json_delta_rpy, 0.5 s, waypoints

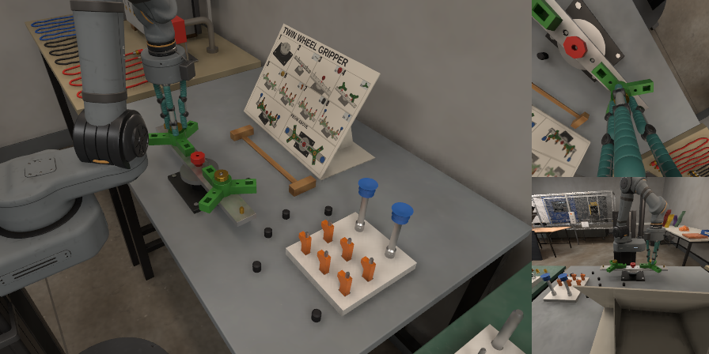R 411 190 974, 1 1 -100, -100 -4 -1, 30. Base. Camera 106 -686 1523, 43 65 -63, 83 -56 0

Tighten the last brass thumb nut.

{"arm": {"position": {"x": -0.5, "y": -0.8, "z": 0.0}, "rotation": {"roll": 0.0, "pitch": 0.0, "yaw": -1.2}, "grip": 0.32}}
